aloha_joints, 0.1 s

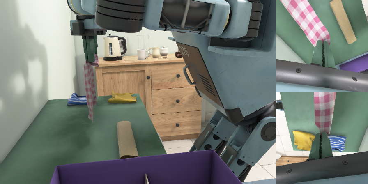R joints 122 29 -80 103 99 -102 -30, 465 -106 1048, -1 0 -100, 96 27 -1, 2. L joints 122 26 -79 102 98 -102 -57, 466 83 1047, 0 0 -100, -72 70 0, 2. Torso joints 417. Base. Camera 396 865 1153, -10 -95 -28, -99 11 -4
[2.121, 0.450, -1.383, 1.776, 1.713, -1.773, -0.994, 0.02, 2.135, 0.509, -1.399, 1.800, 1.735, -1.774, -0.526, 0.02, 0.417, 0.000, 0.000, 0.000]

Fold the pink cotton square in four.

[2.121, 0.450, -1.383, 1.776, 1.713, -1.774, -0.994, 0.01, 2.135, 0.509, -1.399, 1.801, 1.735, -1.774, -0.526, 0.03, 0.417, 0.000, 0.000, 0.000]
